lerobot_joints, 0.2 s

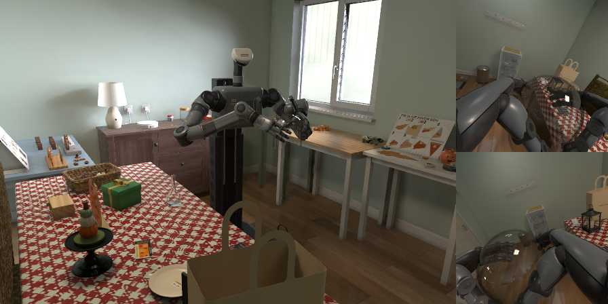R joints 32 48 -30 126 39 -56 94, 590 -33 365, 15 80 -57, 98 -18 1, 96, tips 16 -22 118, 30 115 119, 6 108 124, -17 101 121. L joints 28 36 -24 126 34 -65 87, 585 32 362, 16 -80 -58, -98 -20 0, 96, tips 17 20 118, 30 -118 117, 6 -114 121, -18 -105 121. Torso joints 667. Base. Camera 1940 -954 715, -87 41 -27, 42 91 1
{"right_j1.pos": 32.4, "right_j2.pos": 47.6, "right_j3.pos": -30.1, "right_j4.pos": 126.0, "right_j5.pos": 38.8, "right_j6.pos": -56.4, "right_j7.pos": 94.0, "right_grip.pos": 100, "right_thumb_x.pos": 15.7, "right_thumb_y.pos": -21.6, "right_thumb_z.pos": 117.5, "right_index_x.pos": 30.1, "right_index_y.pos": 115.3, "right_index_z.pos": 119.3, "right_middle_x.pos": 5.6, "right_middle_y.pos": 108.5, "right_middle_z.pos": 124.2, "right_ring_x.pos": -17.5, "right_ring_y.pos": 101.4, "right_ring_z.pos": 121.1, "left_j1.pos": 27.8, "left_j2.pos": 35.6, "left_j3.pos": -24.2, "left_j4.pos": 126.5, "left_j5.pos": 34.0, "left_j6.pos": -65.4, "left_j7.pos": 87.2, "left_grip.pos": 100, "left_thumb_x.pos": 16.9, "left_thumb_y.pos": 20.0, "left_thumb_z.pos": 118.0, "left_index_x.pos": 30.4, "left_index_y.pos": -118.2, "left_index_z.pos": 116.7, "left_middle_x.pos": 5.6, "left_middle_y.pos": -114.2, "left_middle_z.pos": 121.5, "left_ring_x.pos": -17.8, "left_ring_y.pos": -105.2, "left_ring_z.pos": 121.4, "t1.pos": 666.7, "forward.pos": 0.0, "left.pos": 0.0, "turn_left.pos": 0.0}

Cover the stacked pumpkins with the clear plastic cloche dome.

{"right_j1.pos": 32.6, "right_j2.pos": 47.4, "right_j3.pos": -30.4, "right_j4.pos": 126.1, "right_j5.pos": 39.2, "right_j6.pos": -56.3, "right_j7.pos": 93.8, "right_grip.pos": 100, "right_thumb_x.pos": 18.7, "right_thumb_y.pos": -9.8, "right_thumb_z.pos": 120.9, "right_index_x.pos": 29.0, "right_index_y.pos": 97.8, "right_index_z.pos": 125.6, "right_middle_x.pos": 3.6, "right_middle_y.pos": 100.3, "right_middle_z.pos": 125.8, "right_ring_x.pos": -17.2, "right_ring_y.pos": 101.2, "right_ring_z.pos": 121.1, "left_j1.pos": 28.0, "left_j2.pos": 35.4, "left_j3.pos": -24.7, "left_j4.pos": 126.6, "left_j5.pos": 34.2, "left_j6.pos": -65.0, "left_j7.pos": 86.8, "left_grip.pos": 100, "left_thumb_x.pos": 16.8, "left_thumb_y.pos": 6.0, "left_thumb_z.pos": 122.0, "left_index_x.pos": 31.4, "left_index_y.pos": -106.3, "left_index_z.pos": 121.7, "left_middle_x.pos": 4.6, "left_middle_y.pos": -105.2, "left_middle_z.pos": 123.1, "left_ring_x.pos": -17.8, "left_ring_y.pos": -100.2, "left_ring_z.pos": 122.6, "t1.pos": 666.8, "forward.pos": -0.4, "left.pos": 0.0, "turn_left.pos": 4.3}
